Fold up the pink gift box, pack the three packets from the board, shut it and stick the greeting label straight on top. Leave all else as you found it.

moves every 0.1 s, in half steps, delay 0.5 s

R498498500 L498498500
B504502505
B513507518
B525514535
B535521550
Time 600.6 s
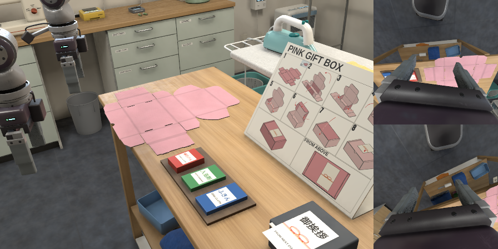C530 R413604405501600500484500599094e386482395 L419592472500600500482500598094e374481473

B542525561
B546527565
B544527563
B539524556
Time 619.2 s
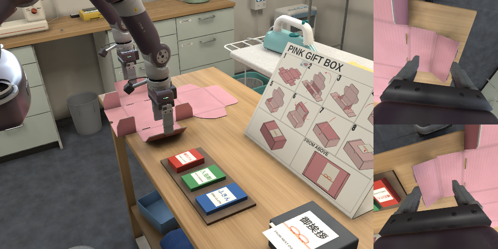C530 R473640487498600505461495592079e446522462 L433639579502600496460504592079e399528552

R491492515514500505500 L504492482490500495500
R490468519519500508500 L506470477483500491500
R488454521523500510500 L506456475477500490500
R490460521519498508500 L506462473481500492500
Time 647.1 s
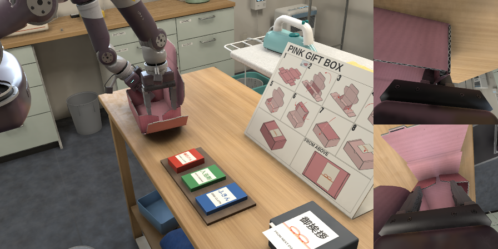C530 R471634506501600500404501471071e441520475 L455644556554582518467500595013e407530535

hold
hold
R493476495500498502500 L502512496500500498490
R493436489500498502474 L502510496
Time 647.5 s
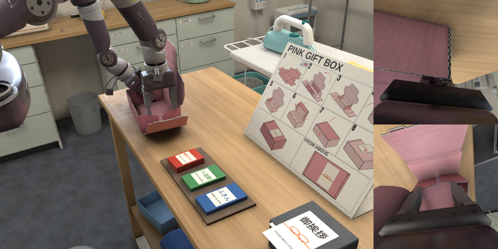C530 R471634506501600500404501471071e441520475 L455646556554582519467500595015e407532536

R508414471502504498500 L502508496
R516426448504516500472
R521454440508540505500
R521480440513564511496
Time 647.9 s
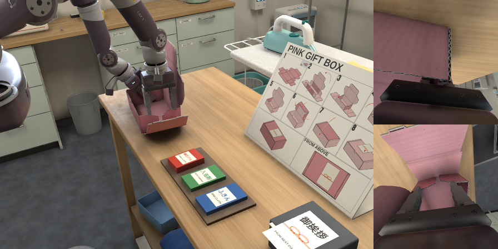C530 R470632505500600500405500470072e440519474 L455646556554582518468500595014e407532536

R519496446515574515500
R518502450516576517497
R518504454516576517500
R520504454514574517496
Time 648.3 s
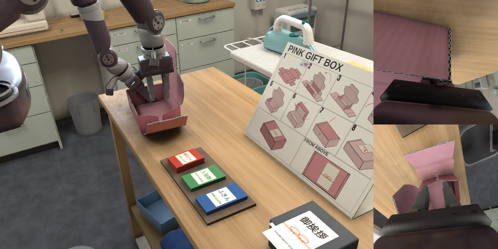C530 R472617496500600504401501484036e440505465 L456646556554582518468500595013e407532536

R520502454514574517500
R520504454516576517495
R522512456518576517500e528506455
R521524460518570517495e533518459 Le498514496
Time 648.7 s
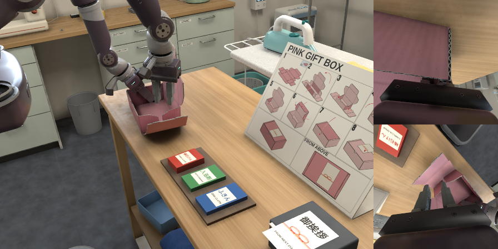C530 R476617486495599516406490533029e444503457 L456646556554582518468500595013e407532536

R514552475517544513500e540546474
R504576498517518507500e543568490 Le498512498
R493564533512506503500
R479540562510500503510
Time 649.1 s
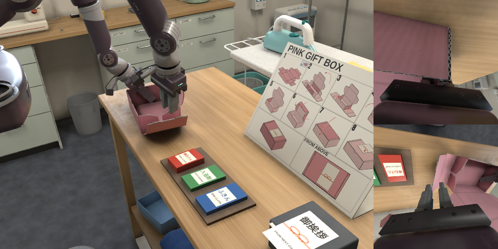C530 R480619476496595530441473576020e449503447 L456646556554582518468500595013e407532536

R473516579514496503500
R473500583518496502540
R470496589521496506540
R475490586520496504505
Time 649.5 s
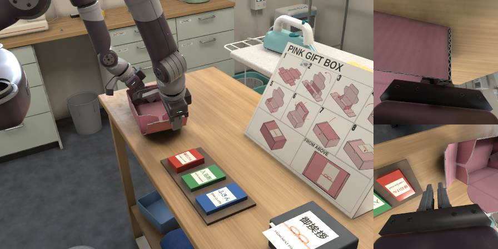C530 R482631473497591542467460585015e458512441 L456646556554582518468500595013e406532535

R475492580
R474498575499500494489
R479504560484504479500 L500508498502500498500
R484508546473506468500
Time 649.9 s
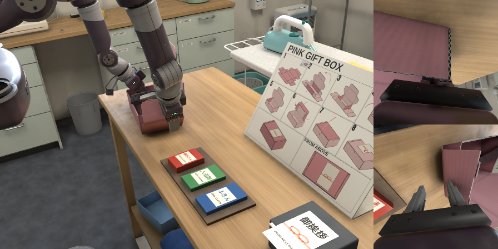C530 R477634491493585553469448579064e457519450 L456646556553583518467500595013e406532535

R492512525469508467497
R499514510469510469500e448498545
R496514504476508478500
R492510503487502491500
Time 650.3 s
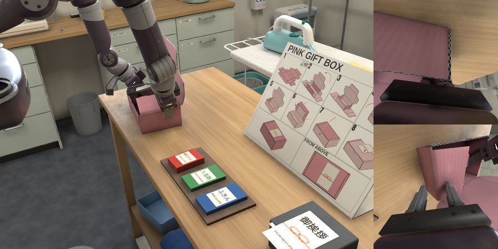C530 R473633505496584555467447578047e454520458 L456646556553583518467500595013e406532535

hold
R492504503
hold
hold
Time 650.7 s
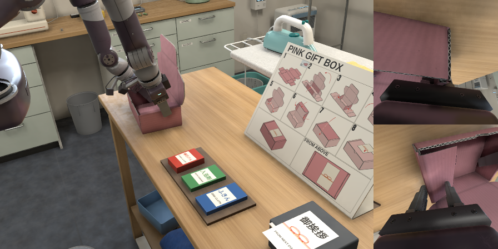C530 R472635509519592534464474590046e442517469 L456646556553583519467500594013e406532535

R492504501
R492504501500498502500
R494504503
R498516504491504487500
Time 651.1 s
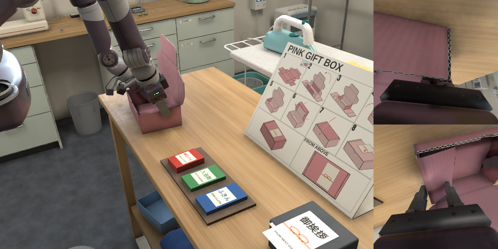C530 R471636509521593531464479591046e438518471 L456646556553583519468500595013e406532535

R504532504483510467500e414574481
R500544502482514453497
R514554503486516437500
R526532502497512442500
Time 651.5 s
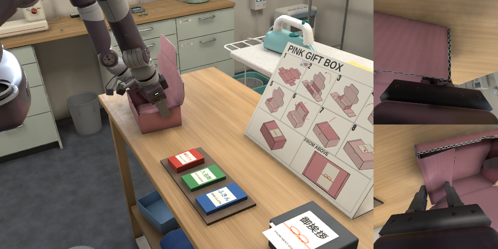C530 R471636509521593530464479591046e438518471 L456646556553583518468500595013e406532535

R515502489504504476460
R506498481502500496460
R501500492500498498490
R500502498496500496490
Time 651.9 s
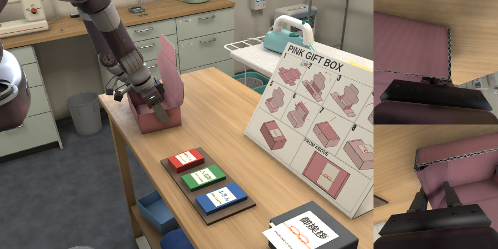C530 R471643508536591518466495594043e430527469 L456646556553583518468500595013e406532535

R500502500496500498490
R500502500498500500490
R498502502498500500491
R498502502498500498492
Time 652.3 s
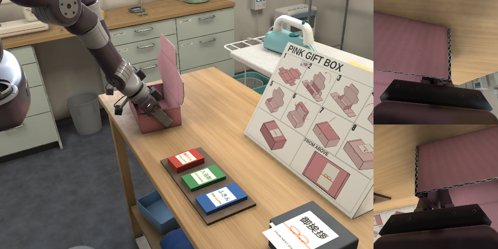C530 R475645506553582519469498595021e421538465 L456646556553583518468500595013e406532535

R498502502498498498492
hold
hold
hold
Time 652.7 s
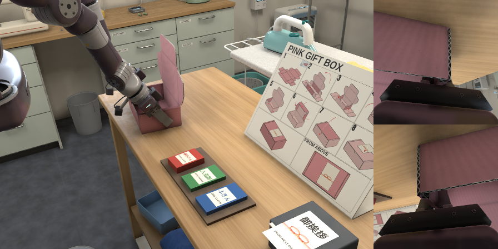C530 R475645506554582518469499595017e421538465 L456646556553583518468500595013e406532535

R498502502498498500508
R498510502
R498518500
R498520498500498500508
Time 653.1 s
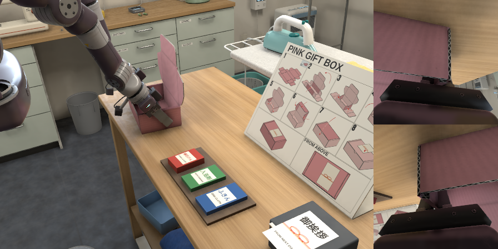C530 R475645506554582518469499595016e421538465 L456646556553583518468500595013e406532535

R498522498
hold
hold
R498516500
hold
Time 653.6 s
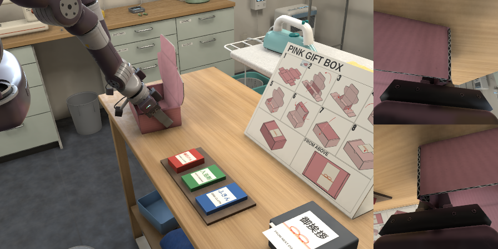C530 R475646506554582518469500595017e421539465 L456646556553583518468500595013e406532535

R498514500500500496490
R500506500
R500500500
R500498500
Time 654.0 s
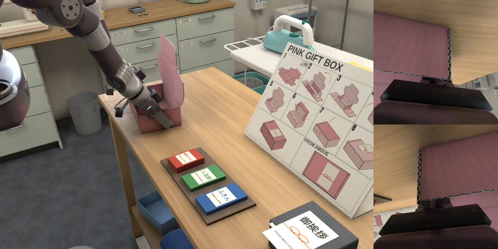C530 R475647506553583518469500595018e422539466 L456646556553583518468500595013e406532535

hold
R498498502500498496493
R498498502502498496493
R498498504502498496493
hold
